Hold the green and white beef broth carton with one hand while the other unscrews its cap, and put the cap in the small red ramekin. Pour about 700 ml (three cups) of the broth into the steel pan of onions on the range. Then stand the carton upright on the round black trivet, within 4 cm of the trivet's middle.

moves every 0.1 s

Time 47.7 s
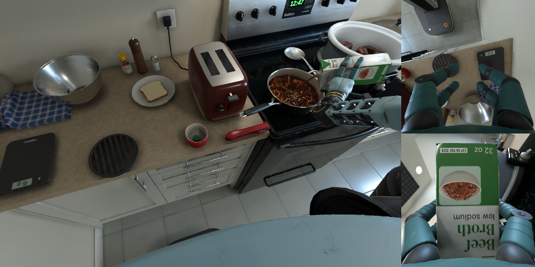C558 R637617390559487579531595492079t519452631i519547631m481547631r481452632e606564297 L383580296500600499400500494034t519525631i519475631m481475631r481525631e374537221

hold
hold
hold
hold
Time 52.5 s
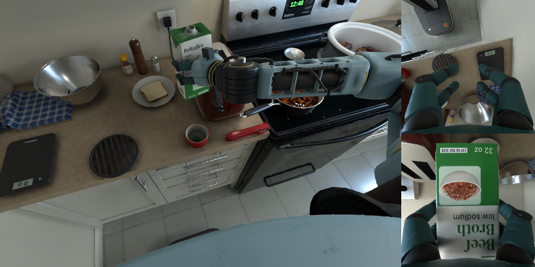C558 R491588361453542578414500449079t519452631i519547631m481547631r481452632e593555311 L383581296500600499400500495034t519525631i519475631m481475631r481525631e374538221

R439519469500489501500
R440521468500489501500
R441524467500489500500
R443526467500490500500
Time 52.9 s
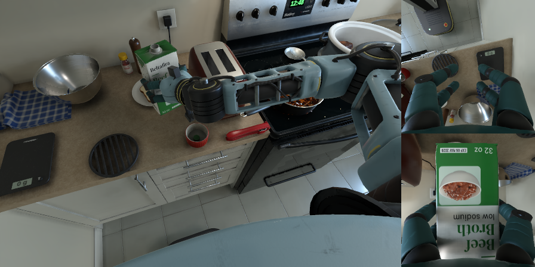C558 R470594351444542571421499439079t519452631i519547631m481547631r481452632e577560319 L383580296500600500400500494034t519525631i519475631m481475631r481525631e375537221

R444528468500491500500e447519508
R444530468500492500500e446520504
R445531469500492500500e446519500
R445533469500493500500
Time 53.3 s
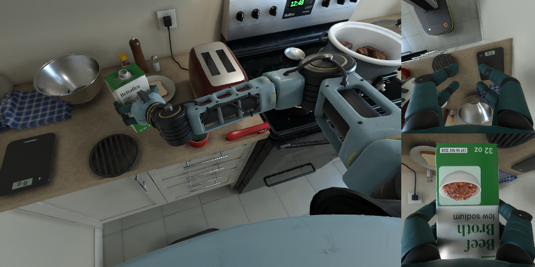C558 R451604341438542566427500431079t519452631i519547631m481547631r481452632e559567321 L383580296500600500400500494034t519525631i519475631m481475631r481525631e375537221

R446534471500494500500
R446535472500495500500
R446535475
R449534477e447521476
